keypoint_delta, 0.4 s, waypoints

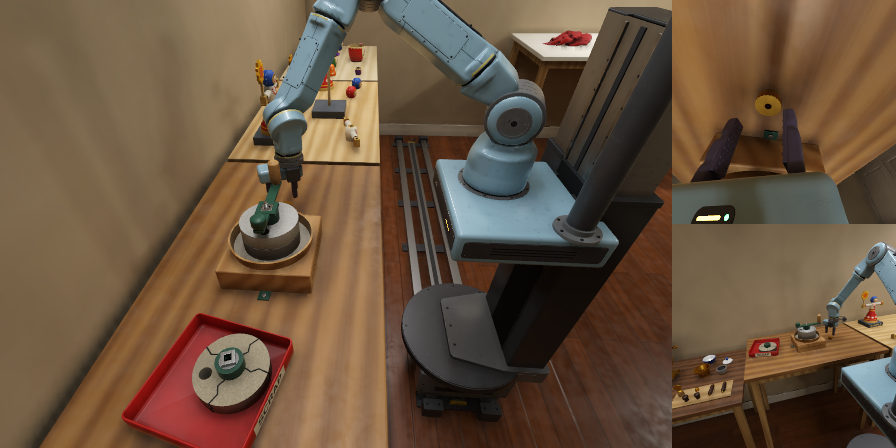R -120 507 742, -1 100 0, 95 1 32, 49. Base. Camera 557, -1 64 77, 100 2 0

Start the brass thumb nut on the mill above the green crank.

R496533498499500500499500500 B500500500
